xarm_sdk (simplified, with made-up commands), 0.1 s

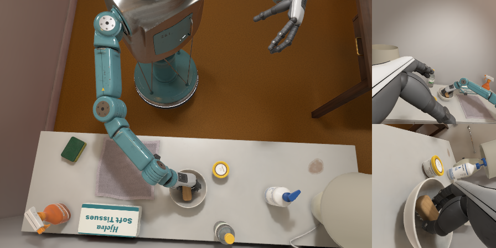R 738 -325 849, 32 -19 -93, 50 86 0, 31, tips 15 23 124, 22 69 125, 4 69 125. L 509 103 1260, -16 -79 -59, -93 32 -18, 96, tips 15 12 123, 21 -106 124, 4 -106 125. Camera 741 -331 1893, -21 14 -97, 57 82 0
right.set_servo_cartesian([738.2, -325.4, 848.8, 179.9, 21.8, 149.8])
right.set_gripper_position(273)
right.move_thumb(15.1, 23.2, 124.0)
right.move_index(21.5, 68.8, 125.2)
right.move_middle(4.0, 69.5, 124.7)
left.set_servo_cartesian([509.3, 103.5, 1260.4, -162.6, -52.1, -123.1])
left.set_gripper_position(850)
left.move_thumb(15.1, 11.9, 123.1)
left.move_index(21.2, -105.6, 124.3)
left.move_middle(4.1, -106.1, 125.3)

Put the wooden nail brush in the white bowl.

right.set_servo_cartesian([738.3, -325.3, 846.8, 179.9, 21.9, 149.8])
right.set_gripper_position(157)
right.move_thumb(15.1, 22.2, 124.0)
right.move_index(21.5, 69.8, 125.2)
right.move_middle(4.0, 70.5, 124.8)
left.set_servo_cartesian([509.2, 103.5, 1260.5, -162.6, -52.2, -123.1])
